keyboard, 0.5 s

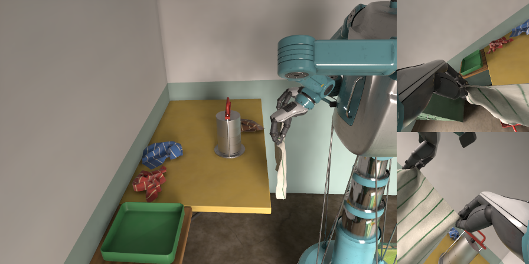R 280 581 1167, -65 76 -5, -76 -65 -6, 0, tips 14 39 125, 23 49 125, 4 47 125. L 223 579 958, -15 99 -5, 94 16 30, 0, tips 11 -41 124, 23 -45 124, 4 -50 127. Base. Camera 865, -4 48 87, 100 8 0

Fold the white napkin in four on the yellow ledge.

R> a1 f21 w1 L> a1 f21
